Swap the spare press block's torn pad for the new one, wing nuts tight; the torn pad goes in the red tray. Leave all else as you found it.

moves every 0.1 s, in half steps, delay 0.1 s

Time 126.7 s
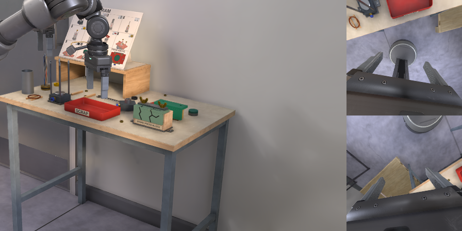C519 R441613616500600500449500586110e428532556 L377599697500600500552500415110e325500727

hold
B500500497
B500500488
B500500475
R499500496 B500500462
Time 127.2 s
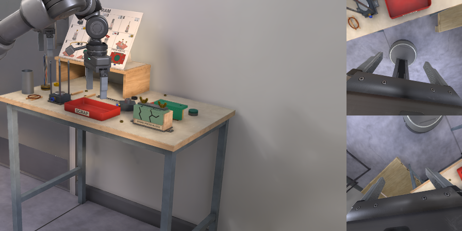C519 R441613613500600500451500587110e427532555 L379599695500600500550500413110e327500727

B500500452
L501500496 B500500443
R499500498 B500500436
B500500430
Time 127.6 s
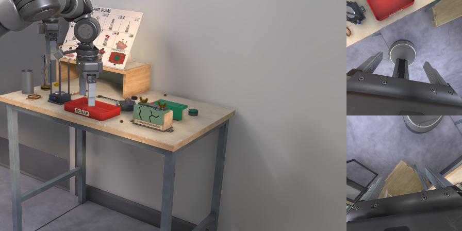C519 R436613591500600500465500594110e414532538 L388599683500600500536500407110e340500723

B500500426
R499500498 B500500426
B500500425
B500500426
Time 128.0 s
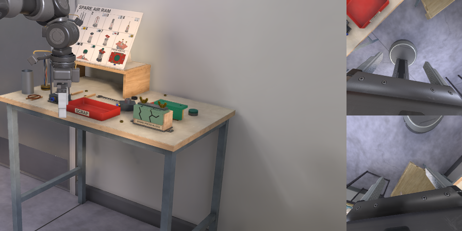C519 R423613563500600500486500599110e390532516 L396599662500600500514500401110e358500713

B500500430
B500500438
B500500444
B500500454
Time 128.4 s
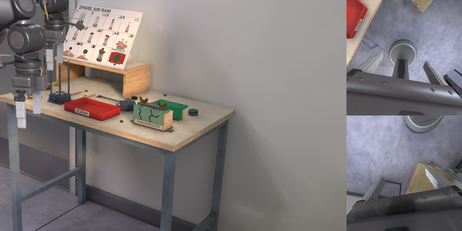C519 R406613540500600501507499600110e363532500 L400599643500600500493500400110e374500699

B500500465
R501498504 B500500477
L501500504 B500500489
R503500503 B503500498
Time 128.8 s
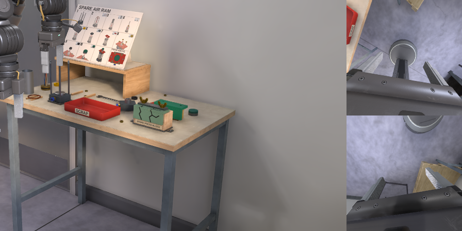C519 R396613531500600501517499599110e348532495 L401599633500600500484500401110e381500691

B512500503
L502500501 B523500504
B533500506
B541500507
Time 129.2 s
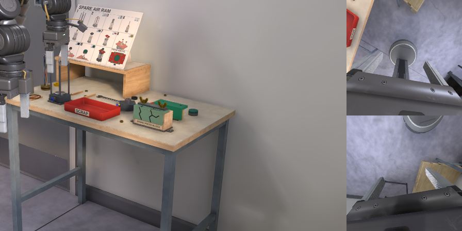C519 R403612530501600500516500599110e353532494 L407599634500600500484500401110e386500690

B550500508
B556501509
B562501511
B565501509
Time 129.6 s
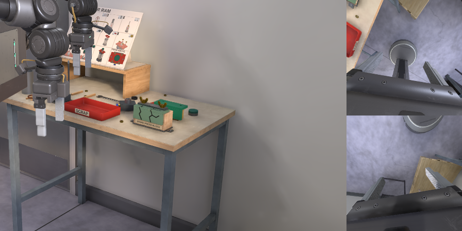C519 R429613530500600500513500599110e378532492 L430599633500600500487500401110e405500689

B566501509
R500500500 B565501510
B563501509
B560500508
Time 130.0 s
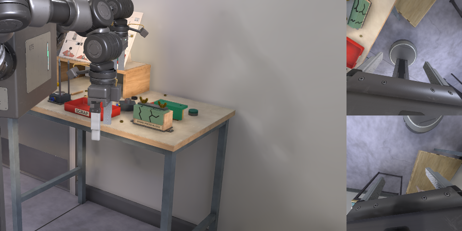C519 R461613529500600500510500599110e411532490 L459599632500600500490500400110e432500688

B556500507
B548500508
B540500508
B530500505
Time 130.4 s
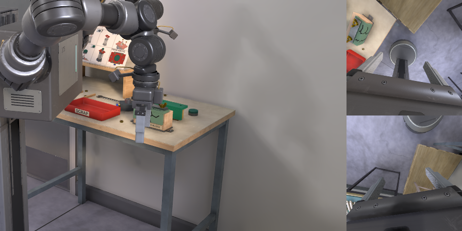C519 R487613529500600500508500600110e438532489 L482599632500600500492500400110e455500687

B521500503
B510500502
B502500505
B499500514
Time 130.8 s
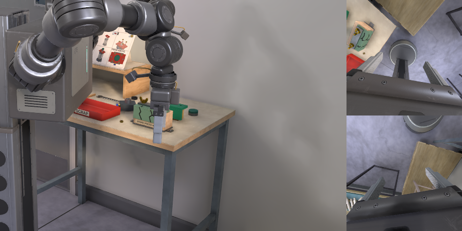C519 R495613530500600500507500600110e450532489 L490599633500600500493500400110e464500688

B500500526
R503498503 L501500504 B500500538
B500500549
R503500503 B500500558
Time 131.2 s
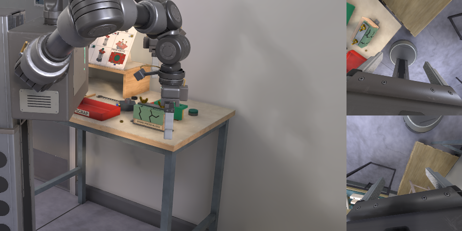C519 R503613539500600501498499600110e459532493 L488599641500600500502500400110e459500692

L497500503 B500500565
R499498502 B500500570
B500500575
B500500575
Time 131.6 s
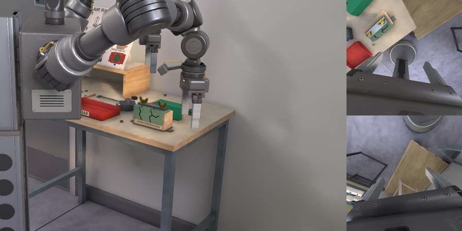C519 R517613564500600500478500597110e483532509 L482599661500600500523500403110e444500704

B500500574
R498500501 B500500572
B500500568
B500500561
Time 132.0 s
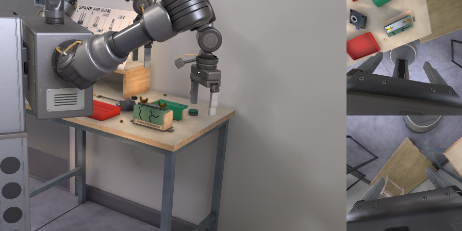C519 R528613594500600500456500590110e507532533 L471599680500600500544500410110e424500714

B500500552
B500500544
R499500496 B500500532
L501498498 B500500520
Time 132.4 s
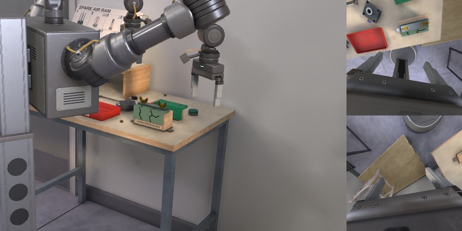C519 R531613615500600500443500582110e520532553 L462599691500600500557500418110e409500718

R501500496 B500500508
L501500498
hold
hold
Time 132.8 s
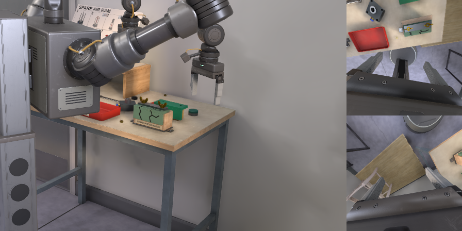C519 R531613617500600500441500581110e523532557 L460599693500600500559500419110e406500718

hold
hold
L497502505500486500465
L494504510500468500500
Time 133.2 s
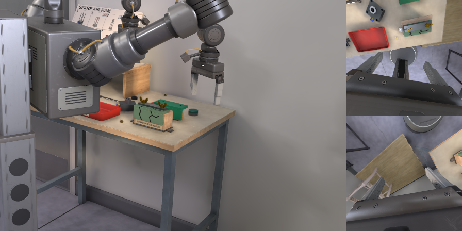C519 R531613617500600500441500581110e523532557 L460599693500600500560500420110e406500718

L490508517500444500500
R499500502500500500460 L484512525500424500500e500520546
R492504517500494500460 L481514530500410500500
R485508535500488500460 L482516534500402500500
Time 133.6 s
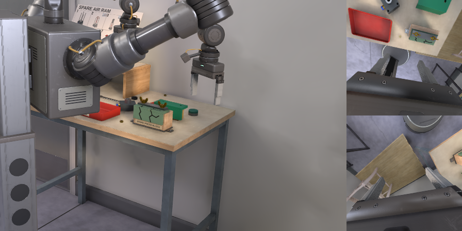C519 R531613617500600501441499581110e523532557 L458601697500600500590500455075e405502724

R473514559500478500460 L482516534500398500500
R465518578500472500460 L480516532500396500500e486512531
R460520590500468500471 L480516534500398500500e484510525
R457522595500466500500 L480516534500398500500e483512528
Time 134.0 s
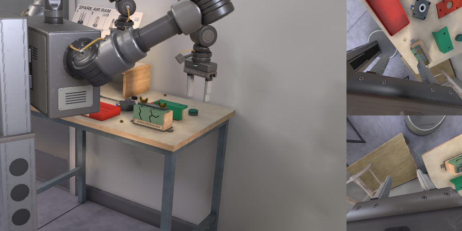C519 R525616631500600500428500569059e525531569 L454605704500600500595500530075e403506733

R456522597500466500500 L480516532500398500500e485512529
R457522595500466500500 L482514532500398500500e485512527
R458522596500466500500 L482514532500396500500e483512528
R457522595502466499500 L480516532500396500500e484514525
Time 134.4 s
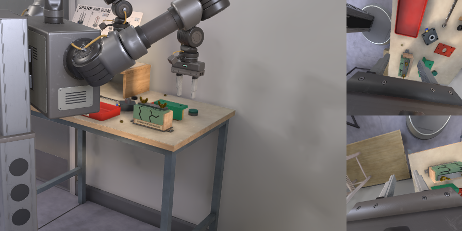C519 R515621652500600499413500549047e524530592 L450608711500600499548500588075e400508739

R457522595502464499500 L480516534500396500500e484514525
R457522595500466500500 L480516534500398500500e484514525
R459522594500466500500 L482516532500398500500e485528537
R457522595502466501500 L482514532500396500500e484532542
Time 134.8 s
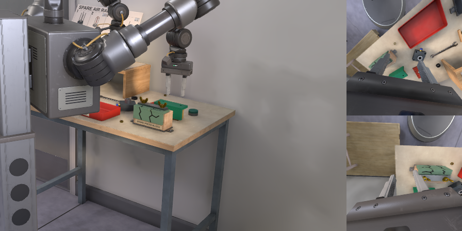C519 R506626673500600499403500524047e519532614 L445612718500600500473500596075e396511745

R459522592502468499500 L482514532500396500500e482524532
R464522580500472500500 L480514532501398502500e481516522
R475528552500480500500 L480516532501398502500e481516522
R488530526502490499500 L482516532500398500500e480532534
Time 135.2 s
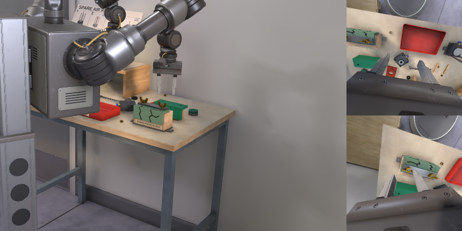C519 R498631691500600499400500502047e510536633 L441615726500600500414500550075e392517752

R500520506502496499500 L483516529500396500500e479534537
L482516532500396500500
R500500500 L482514532501398502500
L479514531501400502500e479532529
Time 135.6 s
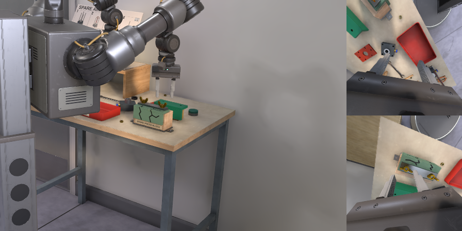C519 R497635693500600500400500499047e509539637 L437619733500600500403500475075e387523759

L483514529500408500500e479534529
L485514527500416500500
L491508519500438500500
L492504510500462500500
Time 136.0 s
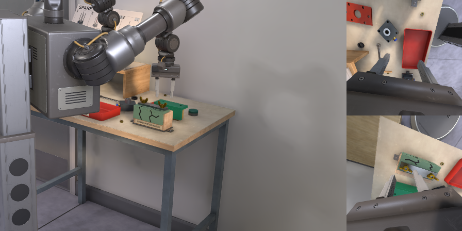C519 R497635693500600500400500499047e509539637 L434621739500600499439500421075e382529765

L497502505502482501500
hold
L500500500500500500500
hold
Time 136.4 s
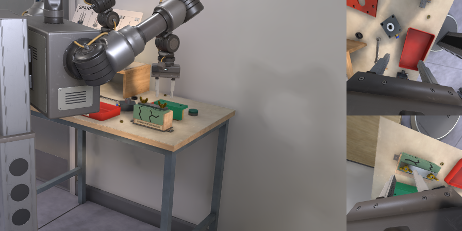C519 R497635693500600500400500499047e509539637 L433622740500600500449500414075e381530765

hold
hold
hold
R509504487500502500500
